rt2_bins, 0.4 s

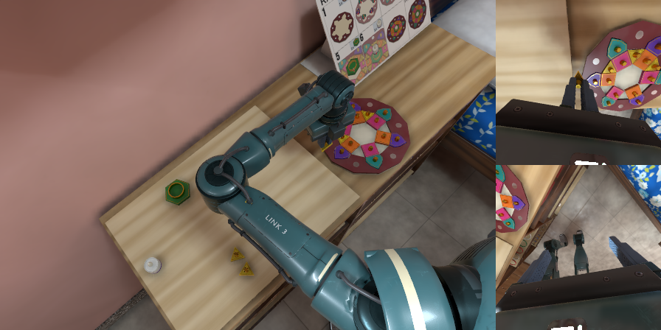R 371 -189 1052, 0 0 -100, 0 -100 0, 110. L 466 217 915, 0 0 -100, 37 -93 0, 11. Base. Camera 45 357 1668, 44 8 -89, -5 -99 -11

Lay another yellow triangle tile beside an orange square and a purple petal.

0 128 128 128 128 128 128 0 131 52 126 128 129 135 237 128 128 128
